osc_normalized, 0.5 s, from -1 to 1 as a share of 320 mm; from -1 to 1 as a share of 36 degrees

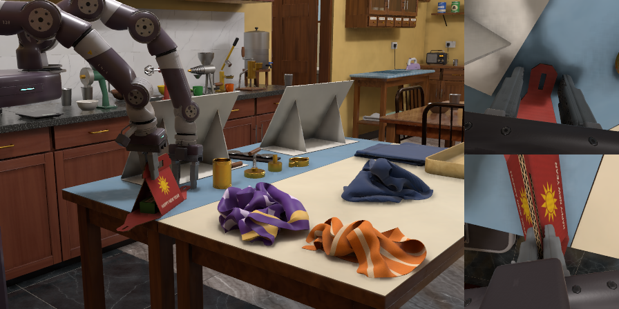R 424 230 903, -6 21 -98, 96 28 0, 10. L 360 447 814, 4 -13 -99, 96 28 0, 46. Base. Camera 1382 -800 1256, -55 81 -21, 83 56 -1

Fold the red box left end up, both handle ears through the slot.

[0.000, 0.000, 0.000, 0.000, 0.000, 0.000, 0.80, 0.001, 0.000, 0.007, -0.013, -0.006, 0.000, 0.36, 0.000, 0.000, 0.000]
